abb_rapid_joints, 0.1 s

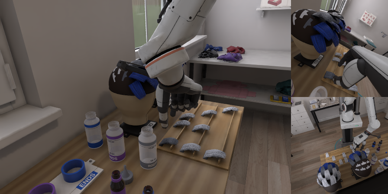R joints -27 28 122 -77 62 136, 547 61 130, 16 -7 -98, 25 -96 11, 26, tips 21 34 176, 22 100 178, 9 62 105, -14 57 94, -31 55 84. Torso joints 541. Base. Camera 189 511 449, 66 -64 -39, -71 -70 -4
MoveAbsJ [-27.2,27.9,122.1,-77.2,61.8,136.1], vmax, fine, tool0;
g_MoveTo 26.0;
Set_thumb [21.1,33.6,176.3];
Set_index [21.8,99.9,178.4];
Set_middle [8.6,61.9,104.7];
Set_ring [-14.4,57.2,94.1];
Set_little [-30.5,55.5,84.2];
Set_torso [540.6];
Set_base [0.0,0.0,0.0];

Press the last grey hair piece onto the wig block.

MoveAbsJ [-24.8,31.0,123.7,-78.0,52.7,142.8], vmax, fine, tool0;
g_MoveTo 25.8;
Set_thumb [21.2,33.3,176.3];
Set_index [21.6,98.9,178.3];
Set_middle [8.3,61.4,105.6];
Set_ring [-14.4,57.3,94.0];
Set_little [-30.0,55.2,84.1];
